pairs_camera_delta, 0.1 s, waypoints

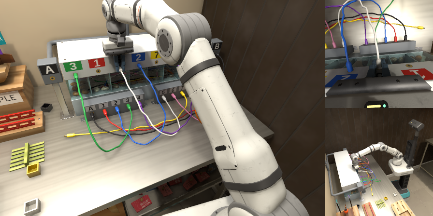R -178 -168 774, -6 77 63, -90 23 -36, 13. Base. Camera 615, 7 -75 -65

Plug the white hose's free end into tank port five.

position x=-7 y=-8 z=+10 rotation rx=+1.4 ry=-0.4 rz=+0.6 grip=-13 | base forward=+1 left=+0 turn_left=+0.0
